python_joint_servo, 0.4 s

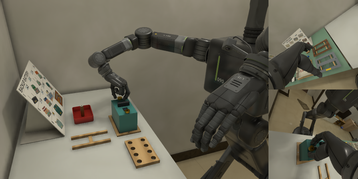R joints 100 57 -114 76 128 -99 -127, 399 -372 125, 0 0 -100, -80 60 0, 32, tips 15 23 125, 24 70 126, 6 70 125, -10 40 66, -22 39 59. L joints 87 62 -49 119 76 -101 48, 418 282 340, 0 0 -100, -100 0 0, 96, tips 15 12 123, 21 -106 124, 4 -106 125, -13 -107 122, -28 -104 102. Torso joints 360. Base. Camera 751 561 627, -38 -82 -42, -91 42 0
right.servo_j([1.754, 1.001, -1.983, 1.335, 2.241, -1.733, -2.222])
right.gripper.move(0.032)
right.move_thumb(0.015, 0.023, 0.125)
right.move_index(0.024, 0.070, 0.126)
right.move_middle(0.006, 0.070, 0.125)
right.move_ring(-0.010, 0.040, 0.066)
right.move_little(-0.022, 0.039, 0.059)
left.servo_j([1.517, 1.091, -0.862, 2.074, 1.330, -1.770, 0.846])
left.gripper.move(0.096)
left.move_thumb(0.015, 0.012, 0.123)
left.move_index(0.021, -0.106, 0.124)
left.move_middle(0.004, -0.106, 0.125)
left.move_ring(-0.013, -0.107, 0.122)
left.move_little(-0.028, -0.104, 0.102)
torso.move(0.360)
base.move(0.000, 0.000, 0.000)

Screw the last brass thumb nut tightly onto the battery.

right.servo_j([1.754, 1.002, -1.983, 1.335, 2.241, -1.733, -2.221])
right.gripper.move(0.015)
right.move_thumb(0.015, 0.030, 0.124)
right.move_index(0.024, 0.059, 0.126)
right.move_middle(0.006, 0.061, 0.125)
right.move_little(-0.021, 0.040, 0.059)
